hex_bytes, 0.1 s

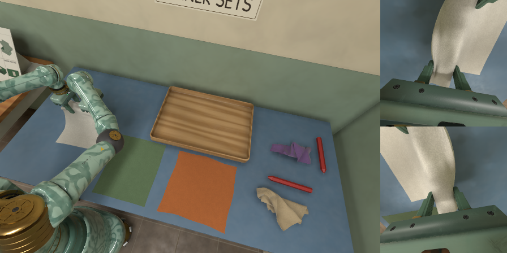R -403 778 550, 1 100 0, 25 0 97, 46. L -528 775 581, 2 100 1, -25 1 -97, 46. Base. Camera 874, 4 85 53, 100 -5 0

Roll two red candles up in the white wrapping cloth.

7FA81876B800800800A087FF7EC761800800800A12800800800
